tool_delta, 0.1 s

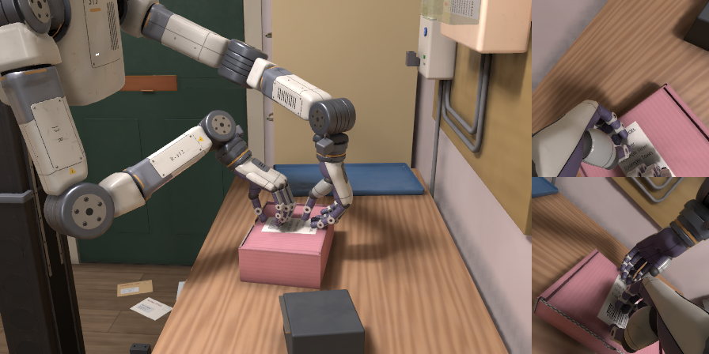R 3 474 1075, 4 100 -5, 98 -5 -20, 26, tips 16 28 123, 21 70 125, 4 69 125, -12 65 122, -28 67 109. L 88 469 1045, -59 79 14, -77 -61 18, 6, tips 15 -33 125, 21 -56 125, 4 -52 123, -13 -59 122, -28 -61 109. Base. Camera 1331, -1 34 94, 100 2 0

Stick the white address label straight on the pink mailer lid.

R498498511502498500498t500500500i500496499m500501500r500500500l500500500 L499487495501501500506t500499500i500497501m500485505r500499500l500500500 B500500500
